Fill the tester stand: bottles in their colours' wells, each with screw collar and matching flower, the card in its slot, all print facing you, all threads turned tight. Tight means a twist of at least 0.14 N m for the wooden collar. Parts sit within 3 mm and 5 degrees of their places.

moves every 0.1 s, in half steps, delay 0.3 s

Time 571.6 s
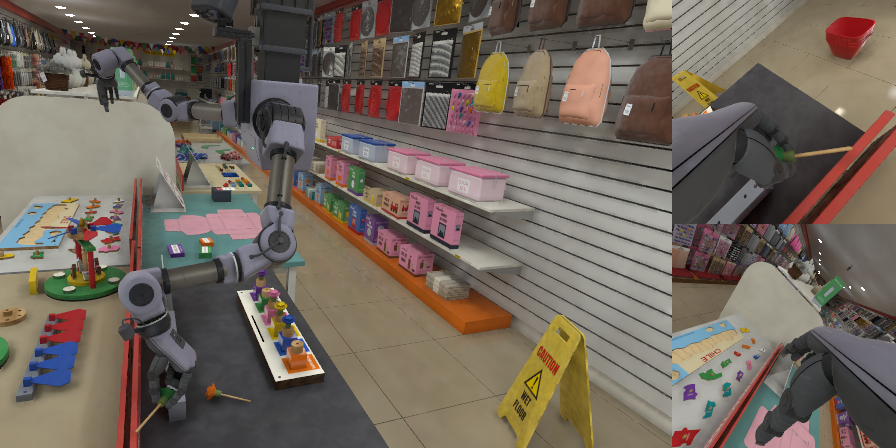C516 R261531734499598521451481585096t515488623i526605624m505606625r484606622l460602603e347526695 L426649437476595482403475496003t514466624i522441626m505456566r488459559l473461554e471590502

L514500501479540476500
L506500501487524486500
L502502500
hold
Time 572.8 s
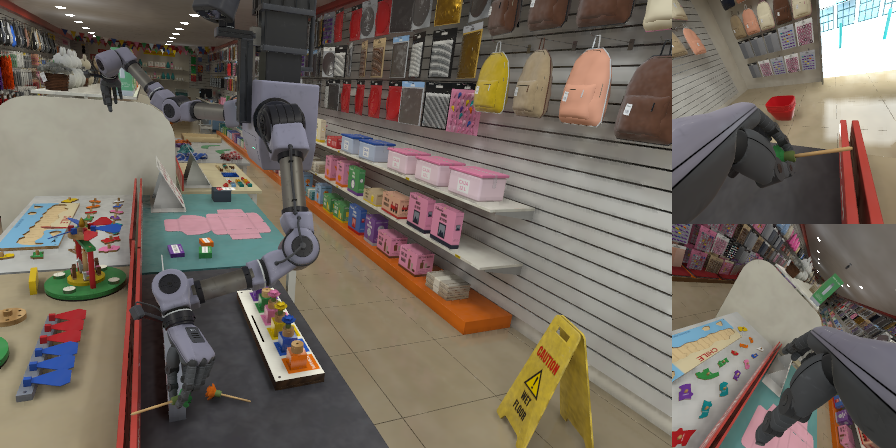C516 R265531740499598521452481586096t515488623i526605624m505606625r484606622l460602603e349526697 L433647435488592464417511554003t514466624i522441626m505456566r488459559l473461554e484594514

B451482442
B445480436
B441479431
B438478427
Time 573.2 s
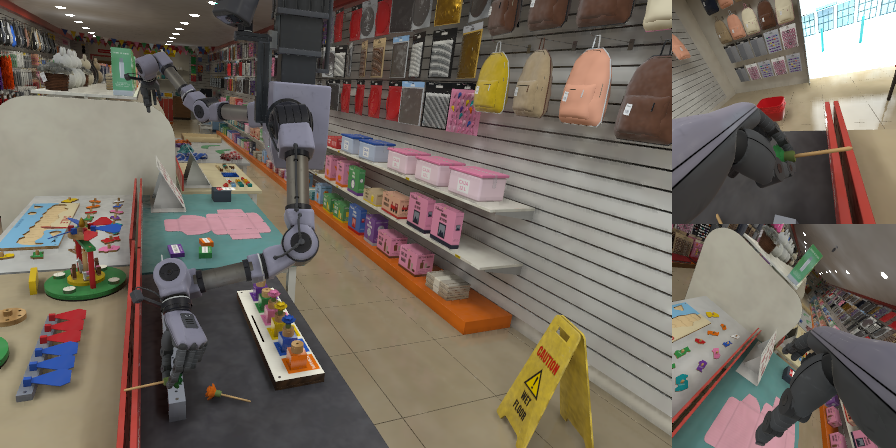C516 R297531775502598521464481591096t515488623i526605624m505606625r484606622l460602603e372526719 L423647451484593466425511565003t514466624i522441626m505456566r488459559l473461554e484595521

B436477425
B435477424
B435478424
B438479427
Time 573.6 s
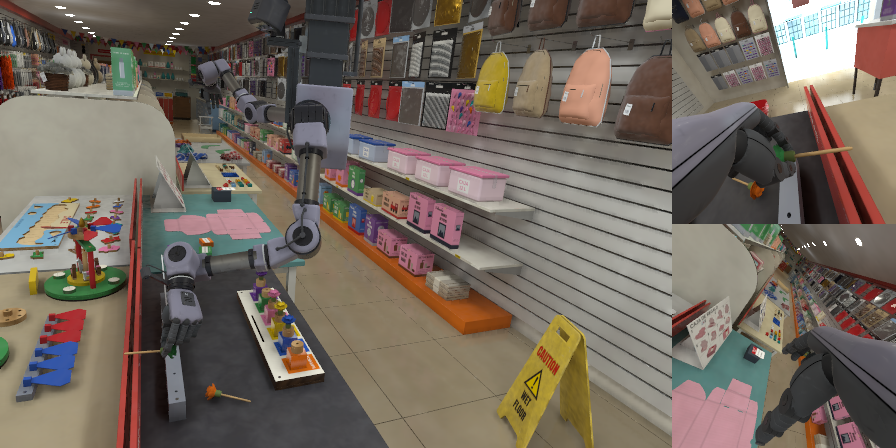C516 R357531822506598520484481597096t515488623i526605624m505606625r484606622l460602603e417526751 L412647479477593470440511579003t514466624i522441626m505456566r488459559l473461554e486595534

B442479432
B448481439
B454483446
B461486454
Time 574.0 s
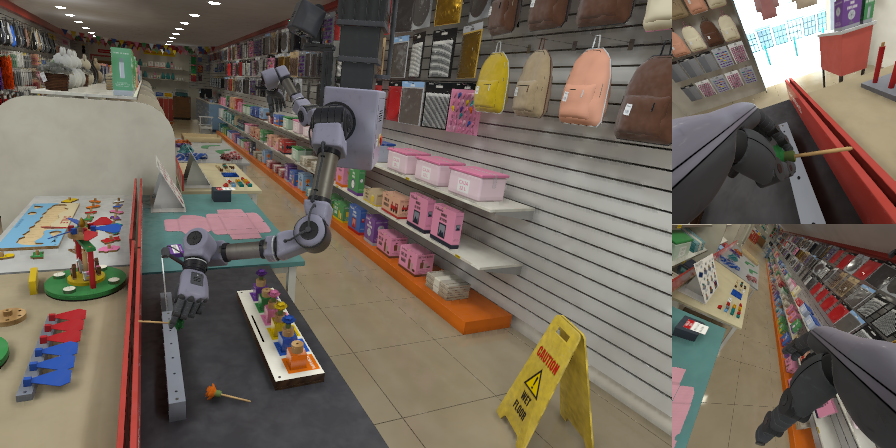C516 R430531857510598518506481598096t515488623i526605624m505606625r484606622l460602603e473526774 L407647510471593476459511591003t514466624i522441626m505456566r488459559l473461554e491595547

B469488463
B478491473
B488495485
hold
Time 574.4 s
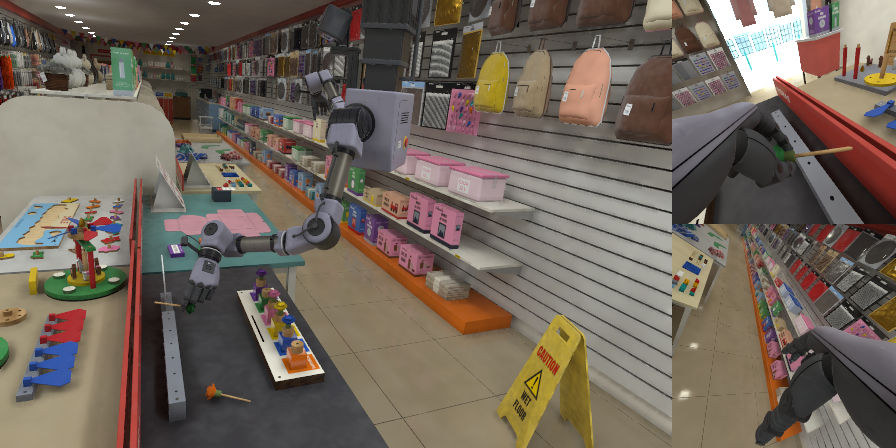C516 R484531870513598516521481596096t515488623i526605624m505606625r484606622l460602603e516526782 L408647531468593480474511596003t514466624i522441626m505456566r488459559l473461554e497595556

hold
hold
hold
hold
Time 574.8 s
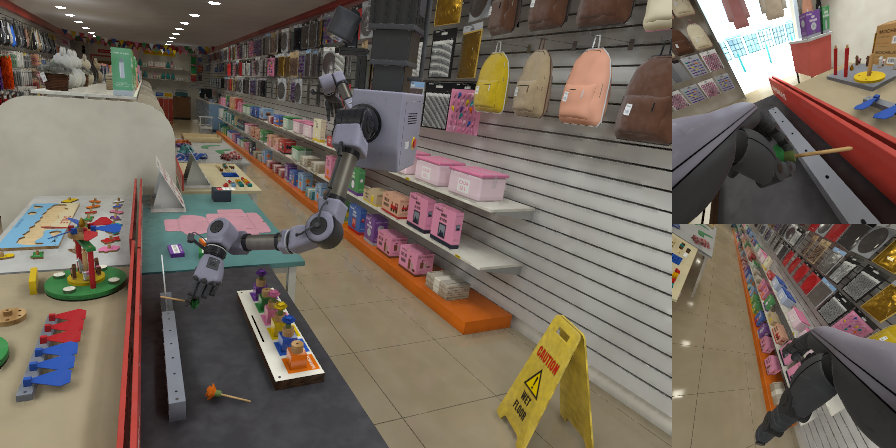C516 R498531873514598516525481595096t515488623i526605624m505606625r484606622l460602603e531526784 L408647536467593482478511597003t514466624i522441626m505456566r488459559l473461554e499595558

hold
L508498510490508498500
L518494525479520493500t502494499i499507498
L538492547462536486500
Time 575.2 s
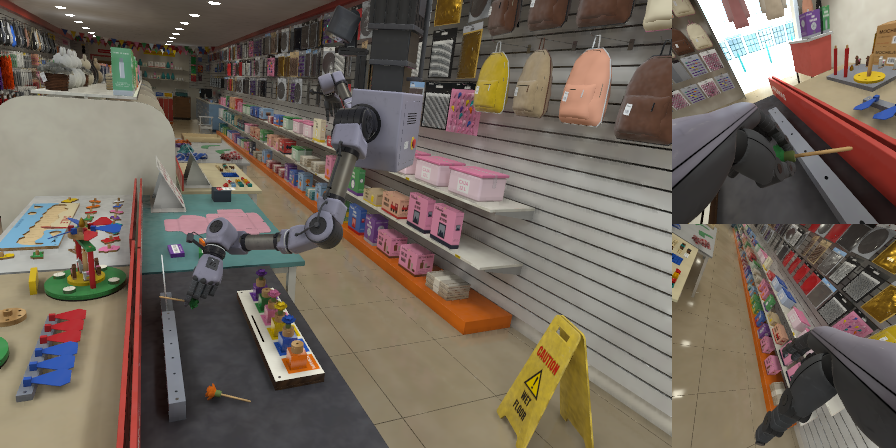C516 R497531873514598516525481595096t515488623i526605624m505606625r484606622l460602603e530526784 L408647536467593482478511597003t514466624i522441626m505456566r488459559l473461554e499594558

L548488562445548480500
L558488572436558478500
L563486578432562477500
L569488579430564476500
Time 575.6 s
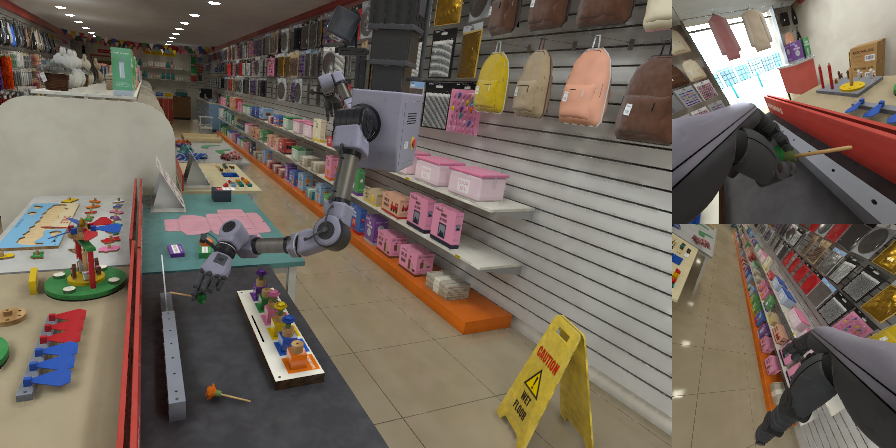C516 R497531872514598516525481595096t515488623i526605624m505606625r484606622l460602603e530526784 L414645543469590469498532595003t515466625i521441626m505456566r488459559l473461554e505598563

L567488579430566476500
L567488577430566474500
L568488573430566474500
L570490575428568474500
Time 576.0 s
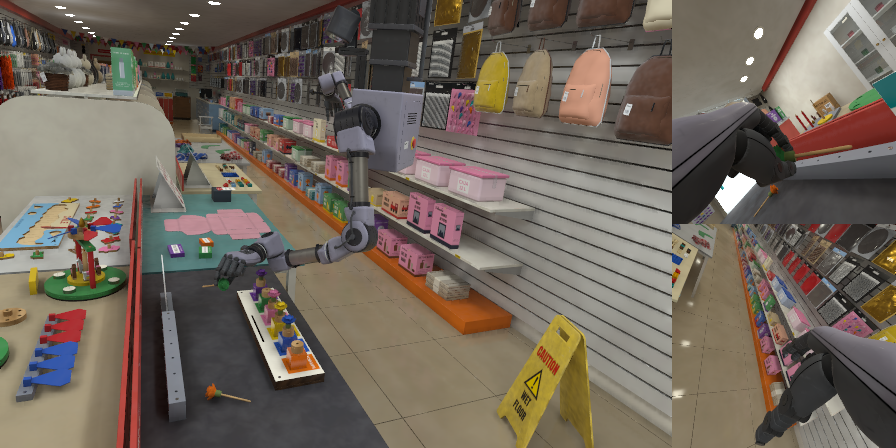C516 R497531873514598516525481595096t515488623i526605624m505606625r484606622l460602603e530526784 L427641559463572442544569557003t515466625i521441626m505456566r488459559l473461554e526602572

L570490573430568474500
L569488571430566474500
L568488567432564477500
L560494558439558479500
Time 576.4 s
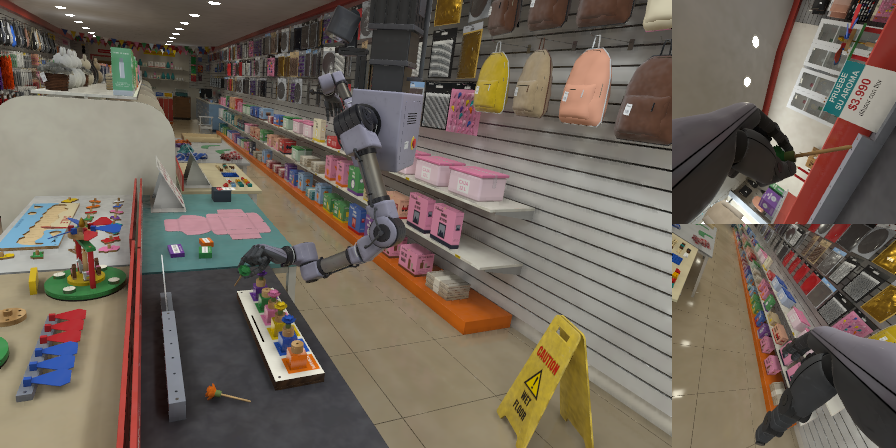C516 R497531873514598516525481595096t515488623i526605624m505606625r484606622l460602603e530526784 L441637574444547432570570490003t515466625i521441626m505456566r488459559l473461554e546595570

L545502544455546482500
L526508527472530489500
L513514514485516494500
L505510505
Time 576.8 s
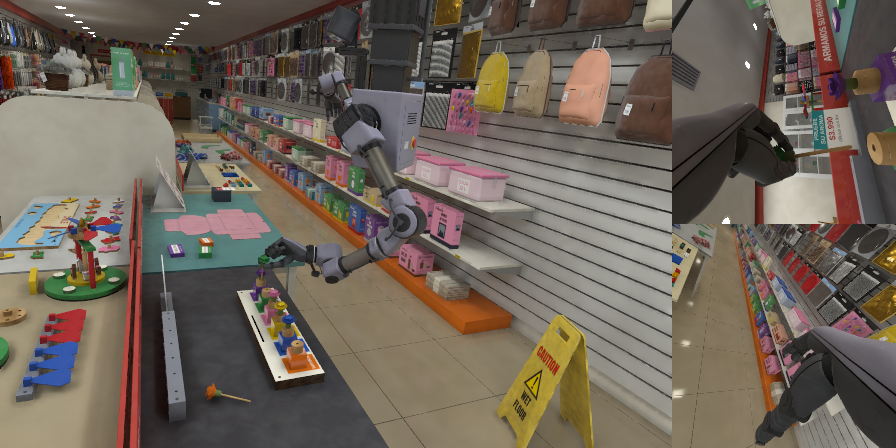C516 R497531873514598516525481595096t515488623i526605624m505606625r484606622l460602603e530526784 L454634588423528443563540434003t515466625i521441626m505456566r488459559l473461554e559584561

hold
L500502500
hold
hold
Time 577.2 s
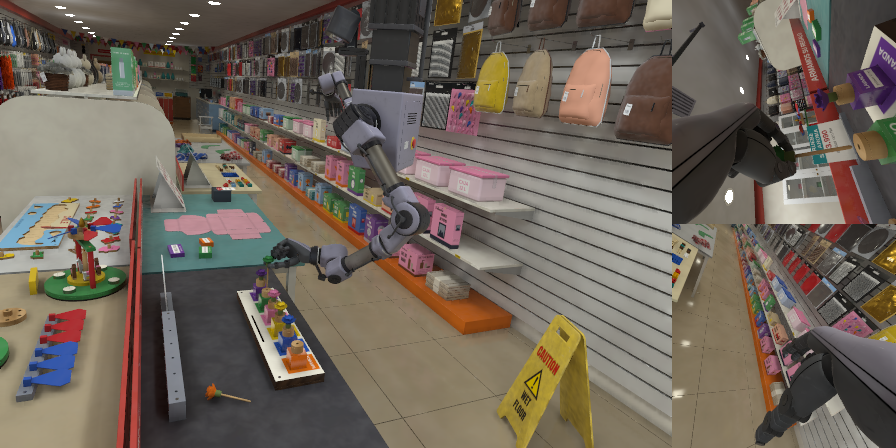C516 R497531873514598516525481595096t515488623i526605624m505606625r484606622l460602603e530526784 L456636591418526449557531424003t515466625i521441626m505456566r488459559l473461554e560581557

hold
L498504500499500498500
L494510499
L496512499499500498500
L498512500
L500508500
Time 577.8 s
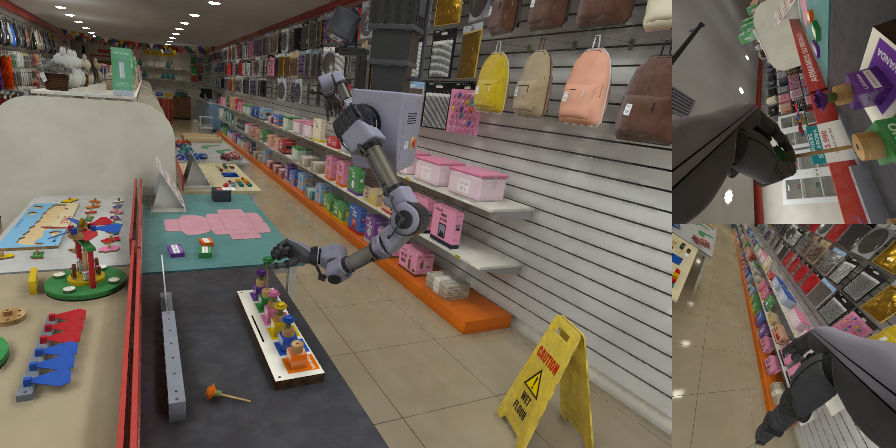C516 R497531873514598516525481595096t515488623i526605624m505606625r484606622l460602603e530526784 L456637591418526449557530424003t515466625i521441626m505456566r488459559l473461554e560581557

hold
hold
L502514500
L502530500
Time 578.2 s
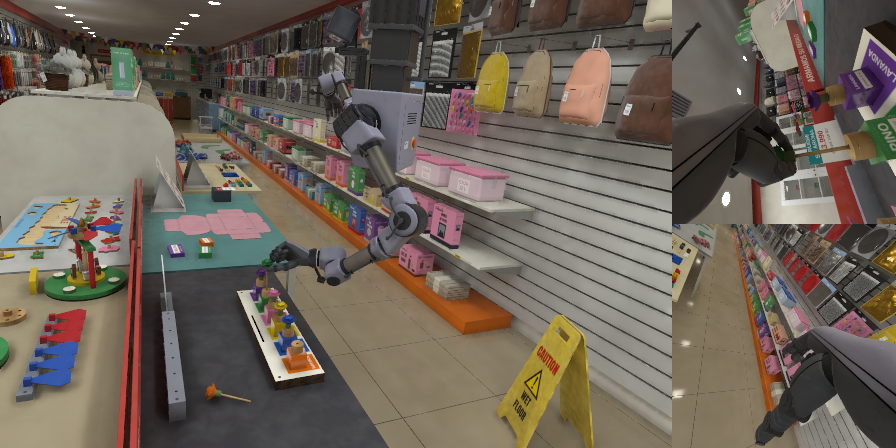C516 R497531873514598516525481595096t515488623i526605624m505606625r484606622l460602603e530526784 L455639591418527449558529424003t515466625i521441626m505456566r488459559l473461554e559582558

L500544502
L498556500
L500556500
L500546500
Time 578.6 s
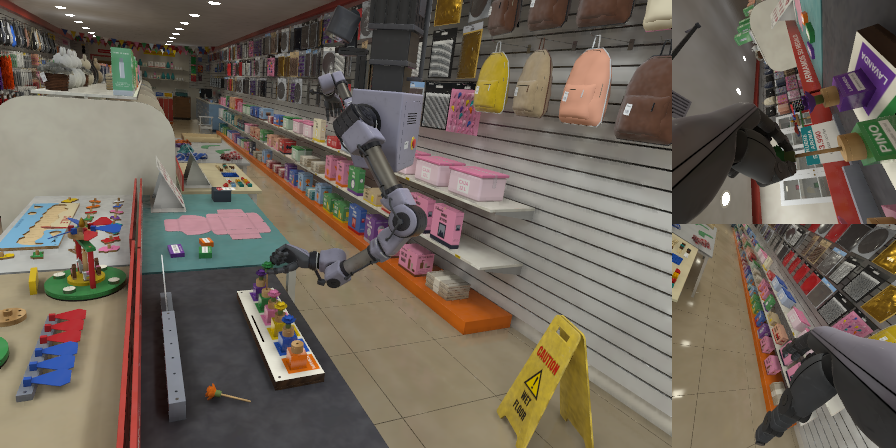C516 R497531873514598516525481595096t515488623i526605624m505606625r484606622l460602603e530526784 L456642591418527449558529424003t515466625i521441626m505456566r488459559l473461554e558583559

L500532500
L500518500
L500508500
hold
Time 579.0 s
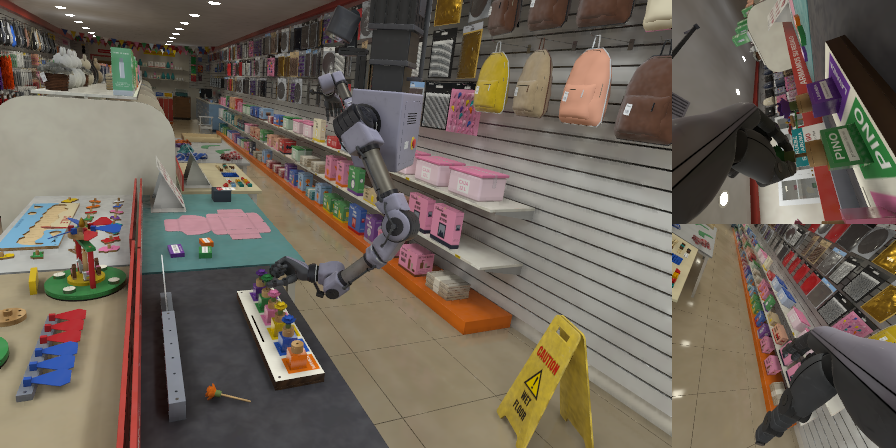C516 R497531873514598516525481595096t515488623i526605624m505606625r484606622l460602603e530526784 L455653591418526449557529423003t515466625i521441626m505456566r488459559l473461554e554588564

hold
hold
hold
L500502500t501497499i500503499
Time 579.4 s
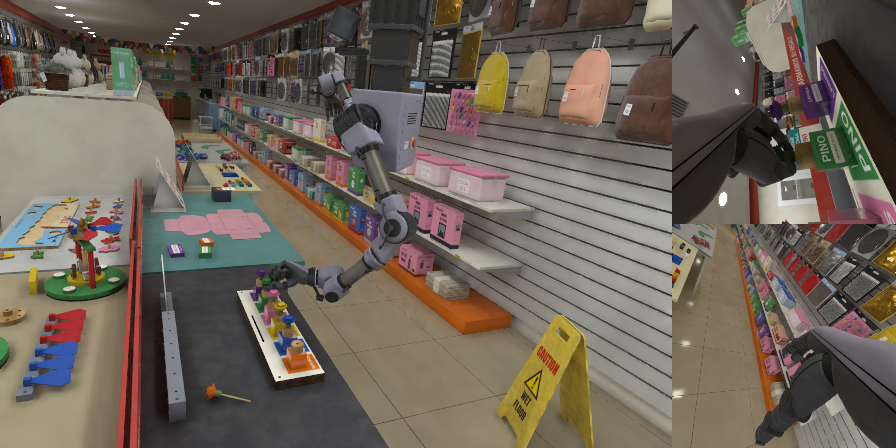C516 R497531873514598516525481595096t515488623i526605624m505606625r484606622l460602603e530526784 L455656591418526449558529424003t515466625i521441626m505456566r488459559l473461554e553590565

Lt499500500i500501500
L500500500t500501500i500499500
L502498500
L513494507t501501500i500499500
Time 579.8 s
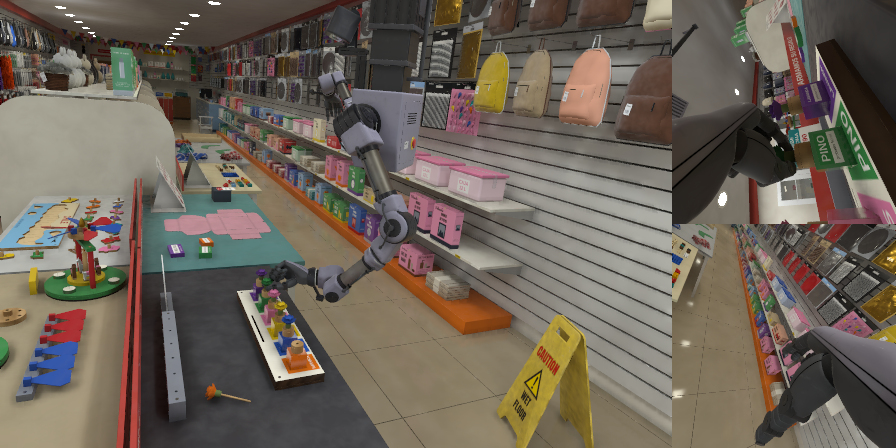C516 R497531873514598516525481595096t515488623i526605624m505606625r484606622l460602603e530526784 L455656591418527449558529424003t515467625i521441626m505456566r488459559l473461554e553590565

L527490517t500501500i500499500
L538474522498498500500t500505500i500495500
L537456518497492497500t500507500i501492500m500500504r500501503l500501503
L514444493491480494500t500509500i501490500m500500506r500501505l500501504
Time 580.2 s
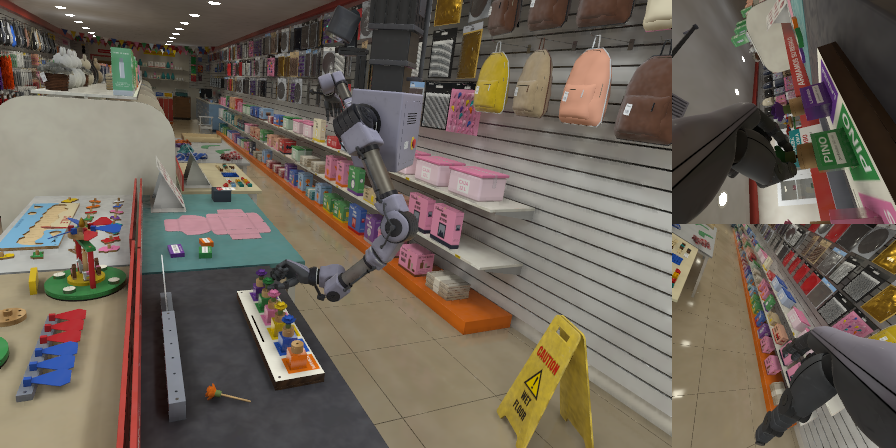C516 R497531872514598516525481595096t515488623i526605624m505606625r484606622l460602603e530526784 L457655592418527449558529423006t515468625i522439626m505456566r488459559l473461554e554589565

L484440467486466490500t501508500i501492500m500500506r500501505l500501505
L455444439481452487500m500500504r500500504
L441454423477442484500
L436462418476440482500m500500502l500500501
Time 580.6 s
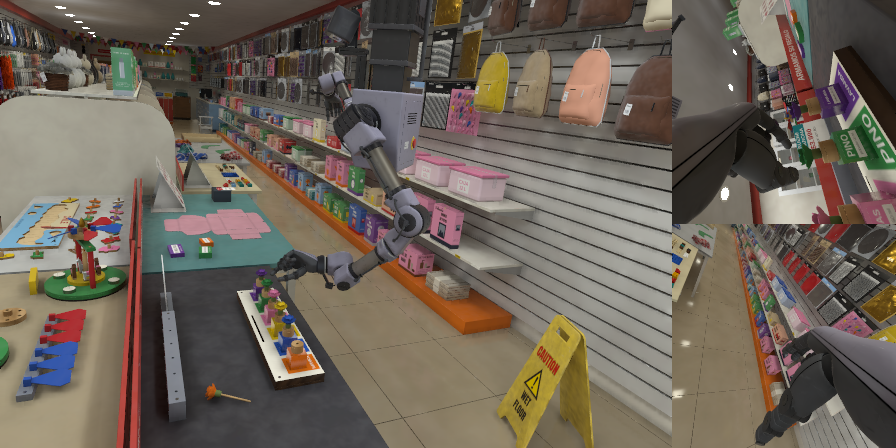C516 R497531873514598516525481595096t515488623i526605624m505606625r484606622l460602603e530526784 L462646592426527439567523429017t515476625i522431626m505457571r489460563l473462557e563585568

L439468423478444482500m500500501
L456478444483458485500
L474484465488474491500
L488492483493486494500
